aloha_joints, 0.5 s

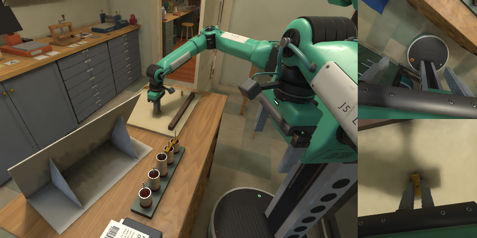R joints 93 58 -110 96 -90 72 -116, 592 -375 27, 0 1 -100, 43 90 0, 13. L joints 111 54 -72 136 125 -104 88, 332 208 330, 0 0 -100, 0 -100 0, 110. Torso joints 641. Base. Camera 556 487 614, -8 -80 -60, -100 7 3
[1.943, 0.945, -1.255, 2.370, 2.181, -1.820, 1.539, 1.00, 1.632, 1.010, -1.925, 1.683, -1.570, 1.261, -2.033, 0.12, 0.641, 0.000, 0.000, 0.000]

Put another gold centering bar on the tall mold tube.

[1.943, 0.944, -1.255, 2.369, 2.180, -1.820, 1.538, 1.00, 1.712, 0.973, -1.866, 1.821, -1.531, 1.376, -1.603, 0.00, 0.641, 0.000, 0.000, 0.000]
